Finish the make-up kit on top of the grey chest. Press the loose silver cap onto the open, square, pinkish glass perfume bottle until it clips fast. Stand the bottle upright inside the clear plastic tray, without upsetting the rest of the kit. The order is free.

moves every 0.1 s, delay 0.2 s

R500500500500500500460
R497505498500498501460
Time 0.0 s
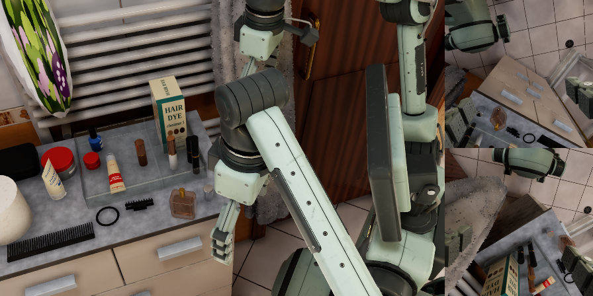C548 R516634406500600500457500410116e588602439 L507634333500600500457500409116e546613269

R492513494501495504460e495505510
R486523489502493506500e493506512
R481532485501491508500e493504507
R478537481501489509460e492505506
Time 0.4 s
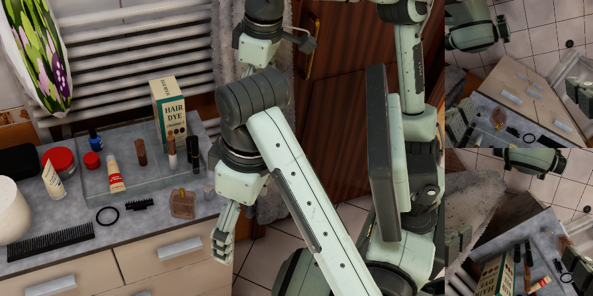C548 R512640403495600501463499407110e586604442 L507634333500600500458500409116e546613269

R477539481502489509460e485509511
R476539481502489510460e483510510
R476539481501488510468e487507504
R479535482502488509500
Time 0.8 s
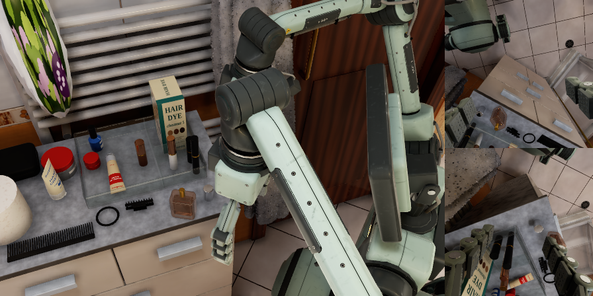C548 R504655396483599502477499403063e582606445 L507634333500600500457500409116e546613269

R482530484502489509500
R486523488501490508500
R490516492501492507500
R494509496500495505500
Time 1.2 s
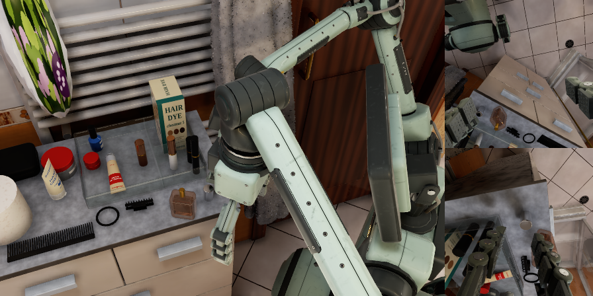C548 R495669388470595501495500400039e576609445 L507634333500600500458500409116e546613269

hold
hold
hold
R500501500
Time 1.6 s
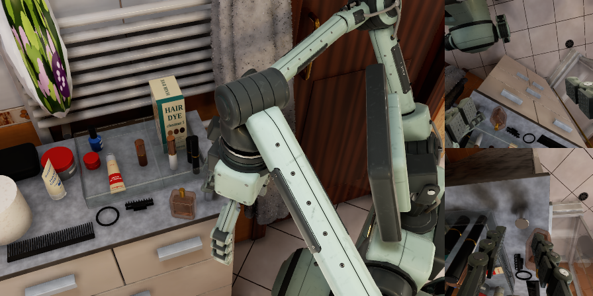C548 R493673387464593499501500400039e575610446 L507634333500600500458500409116e546613269

R500508500
R500516500
R500520499e497500498
R500521499e497500497
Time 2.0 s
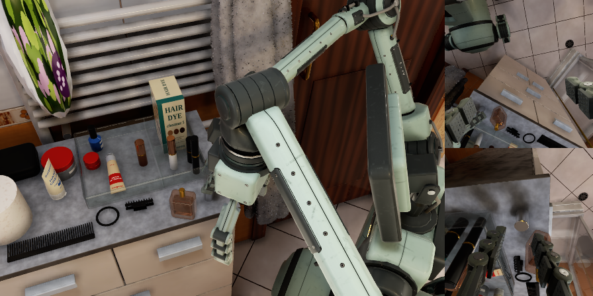C548 R493676387464593499501500400039e575610447 L507634333500600500458500409116e546613269

R500516499
R500512500
R500506500
hold
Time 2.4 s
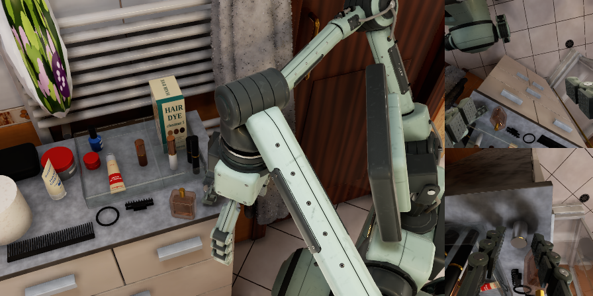C548 R493683386464593499501500400039e574610446 L507634333500600500458500409116e546613269

hold
R500500500500500500461
hold
hold
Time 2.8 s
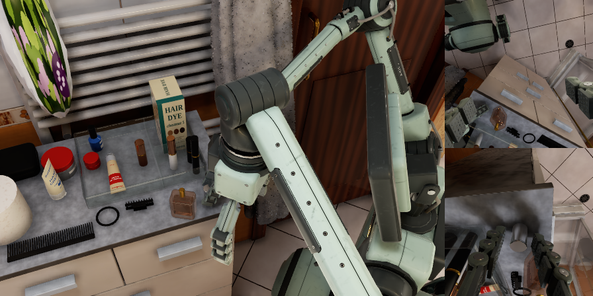C548 R493684386464593499501500400039e573611446 L507634333500600500458500409116e546613269

hold
hold
hold
hold
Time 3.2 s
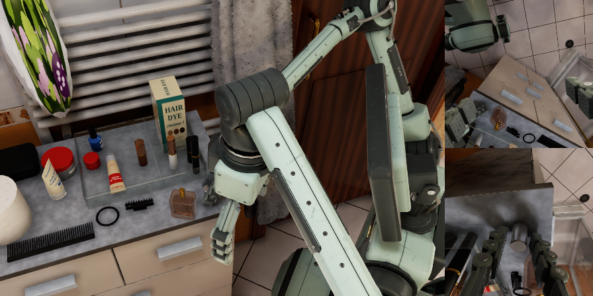C548 R493684386464593499501500400021e573611446 L507634333500600500458500409116e546613269

hold
hold
hold
R500490500
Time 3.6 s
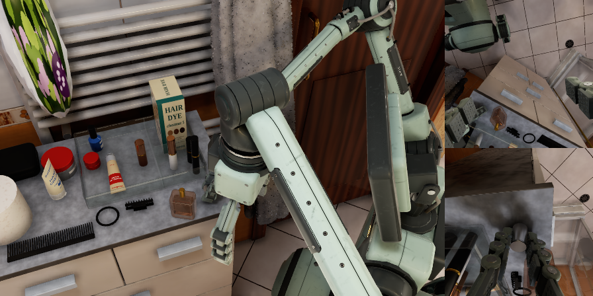C548 R493684386464593499501500400019e573611446 L507634333500600500458500409116e546613269

R500479500
R500467500
R500460500e508494495
R499458500e507493492
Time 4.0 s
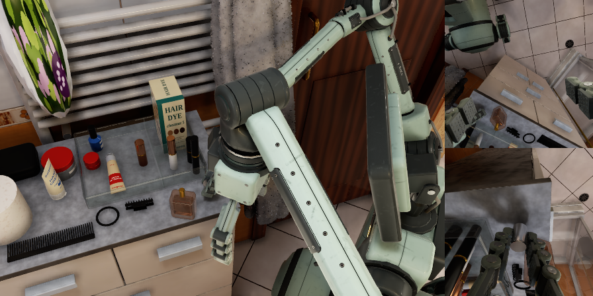C548 R493675386464593499501500400019e575610447 L507634333500600500458500409116e546613269

R497460497e503495491
R490472492
R483484486
R478494482
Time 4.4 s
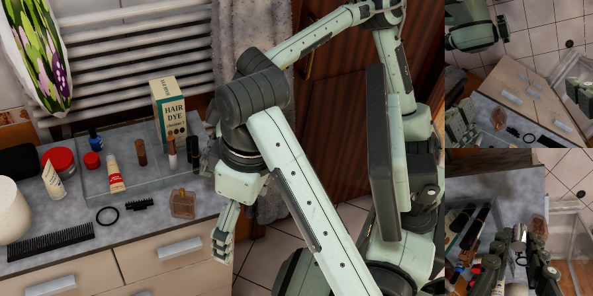C548 R491659385464593499501500400019e575608442 L507634333500600500458500409116e546613269

R477500481
R481502485
R487502490
R494501495
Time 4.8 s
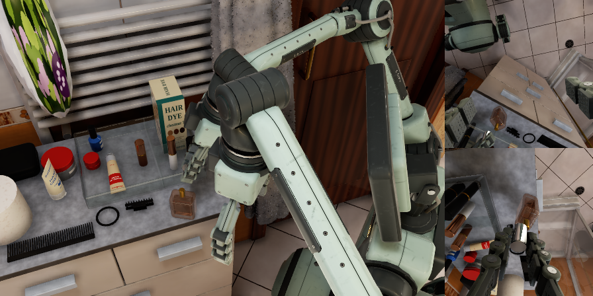C548 R483658378465594500501500400019e568609435 L507634333500600500458500409116e546613269

hold
hold
hold
R499503500e502499498
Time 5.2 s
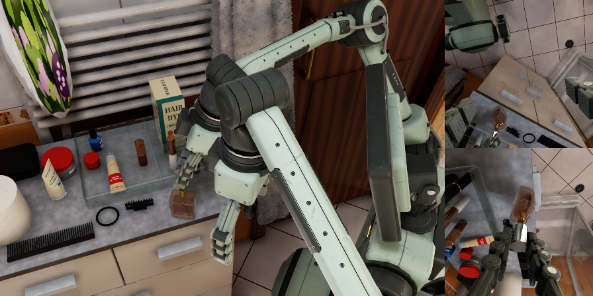C548 R480658376464593499501500400019e565610432 L507634333500600500458500409116e546613269

R499508500
R499511500
R500513500
R500514500
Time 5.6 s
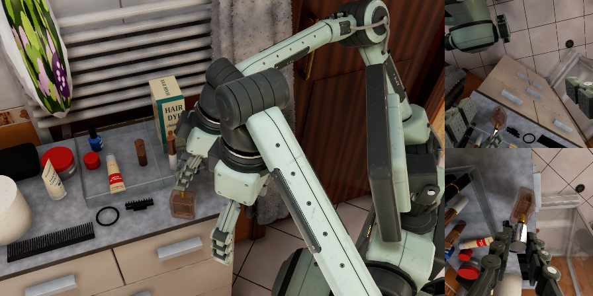C548 R480660376464593499501500400019e566610432 L507634333500600500458500409116e546613269

R500513500
R500511500
R500510500
R500510500
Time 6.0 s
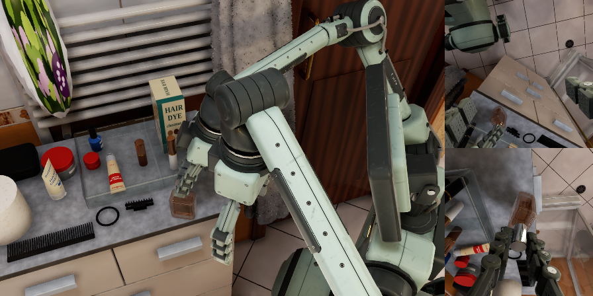C548 R480666376464593499501500400019e565611433 L507634333500600500458500409116e546613269

R500509500
R500511500
R499512500
R499513500
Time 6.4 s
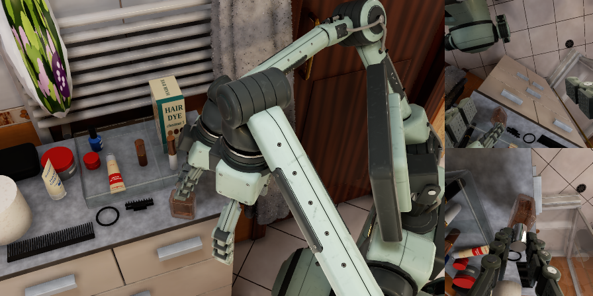C548 R480668376463593499501499400019e565611434 L507634333500600500457500409116e546613269

R499512500
R499507500e500499497
R499501500
R500495500
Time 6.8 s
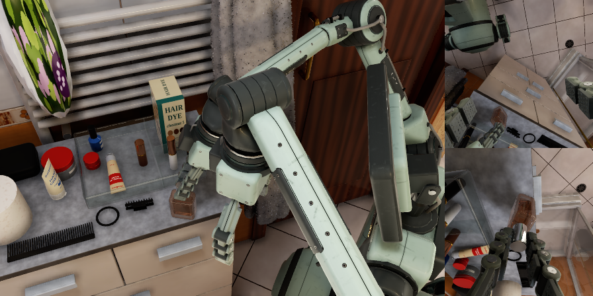C548 R480668376463593499501499400019e565612434 L507634333500600500458500409116e546613269

R500489500
R500484500
R500485500
R500490500
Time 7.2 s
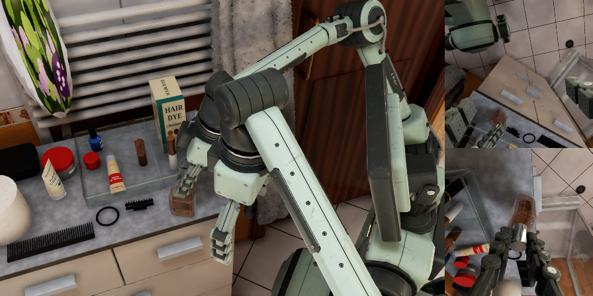C548 R480664376464593499501500400019e565611433 L507634333500600500458500409116e546613269

hold
hold
hold
R500490500
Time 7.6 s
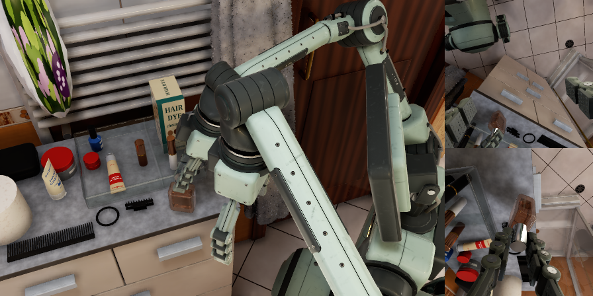C548 R480661376464593499501500400019e565611432 L507634333500600500458500409116e546613269

R499479501
R496472503500498500500e501498493
R491471507500497500500
R483479515500496500500
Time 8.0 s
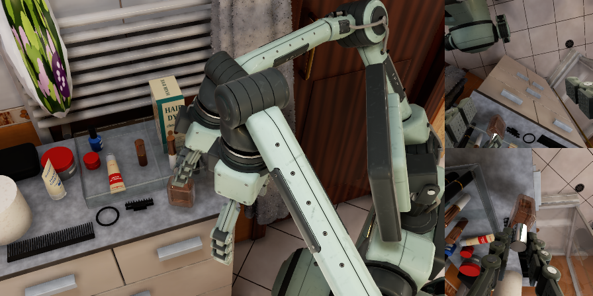C548 R479653376464593499502500400019e565610431 L507634333500600500458500409116e546613269

R475489522500496500500
R469496527500496501500
R466499528501495501500
R467500528501496501500
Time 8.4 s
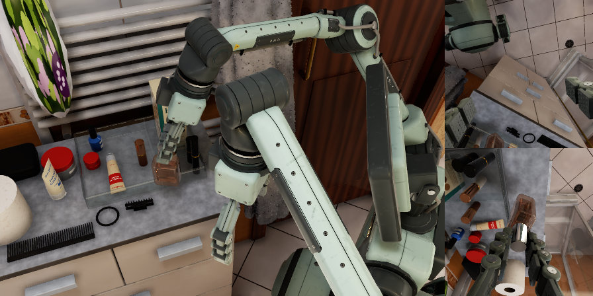C548 R469647385465594496508499400019e559615431 L507634333500600500458500409116e546613269

R469503526500497501500e482515496
R477511520500497501500e488511500
R486520512
R494528506
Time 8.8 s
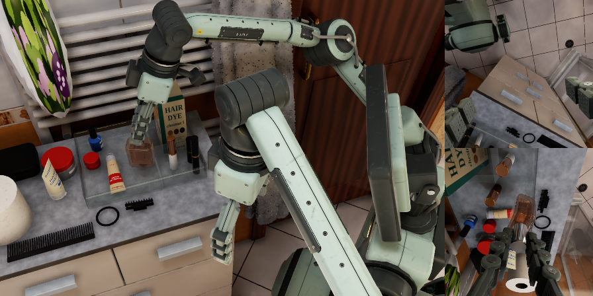C548 R456650396465594494515499401019e551622430 L507634333500600500458500409116e546613269

R498532502
R500529500
R501520500
R501513500
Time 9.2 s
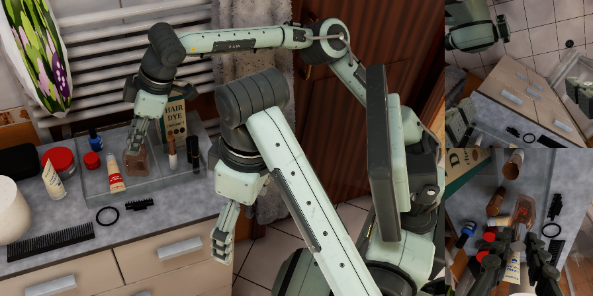C548 R454663398464593495515500401019e551624437 L507634333500600500458500409116e546613269

R500509500
hold
hold
R500502500500500500514
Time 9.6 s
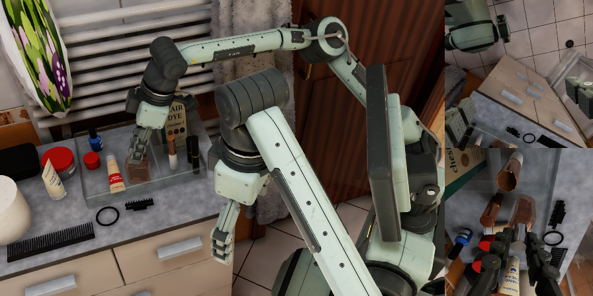C548 R454667398464593494515500401019e550625439 L507634333500600500458500409116e546613269

hold
hold
hold
hold
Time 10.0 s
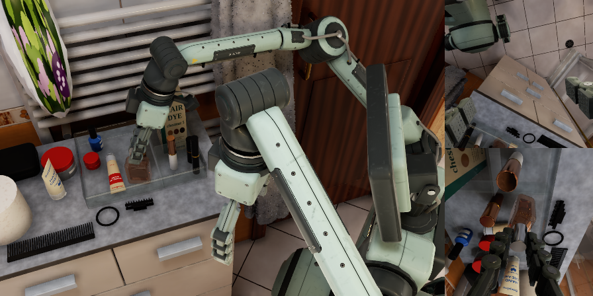C548 R454667398464593494515500401019e551625439 L507634333500600500458500409116e546613269

R500500500
R500497500
R500489500
R501478500
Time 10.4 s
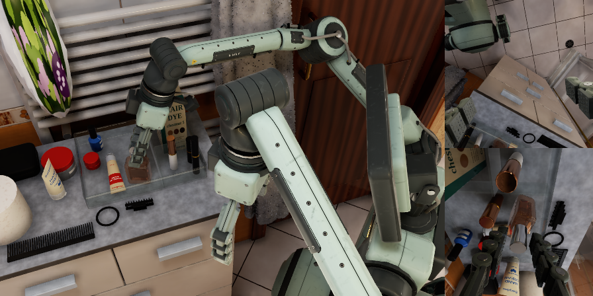C548 R454667398464593494515500401033e550625439 L507634333500600500458500409116e546613269

R505467500
R510461501500499500524e507489488
R518466502e513485495
R523474503
